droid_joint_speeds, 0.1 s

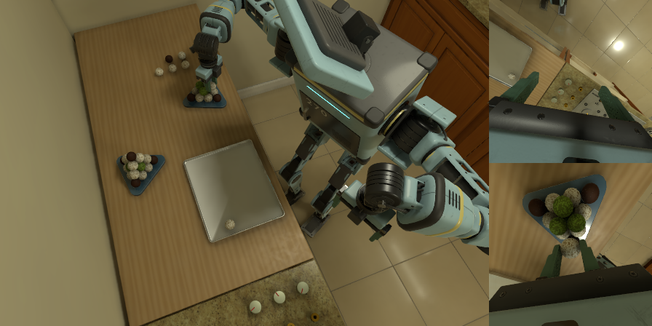R joints 114 109 -96 137 87 -90 -77, 252 -456 99, 0 0 -100, -96 -27 0, 33. L joints 141 60 -88 114 117 -109 59, 380 293 325, 0 0 -100, 0 100 0, 110. Torso joints 460. Base. Camera 772 315 1151, -32 -35 -88, -74 68 -1

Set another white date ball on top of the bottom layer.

[-0.20, -0.01, -0.24, -0.01, -0.27, 0.34, 0.02, 0.71, 0.00, 0.00, 0.00, 0.00, 0.00, 0.00, 0.00, 0.00, 0.000, 0.000, 0.000, 0.00]
